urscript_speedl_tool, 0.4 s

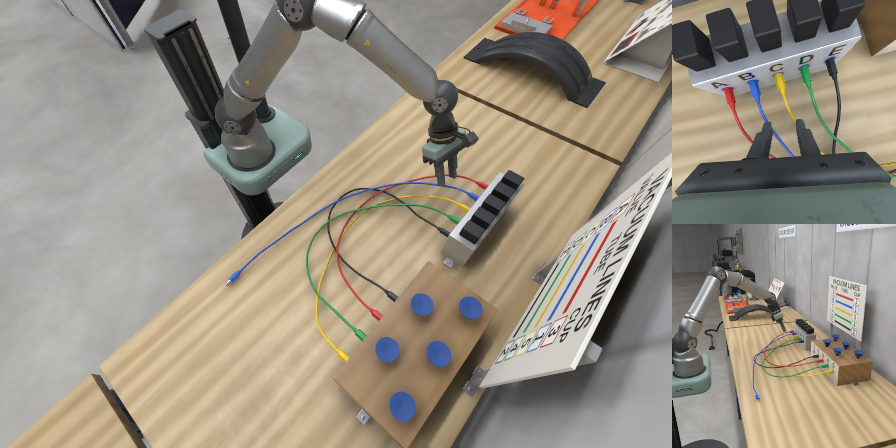R 262 709 553, 23 92 -30, -79 0 -61, 34. Base. Camera 822, -5 86 51, 100 6 0

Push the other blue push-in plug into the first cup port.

speedl(in_tool([-0.075, 0.232, -0.034, -0.18, 0.01, 0.47]), a=5)
rq_move(177)
set_base([0.000, 0.000, 0.000])
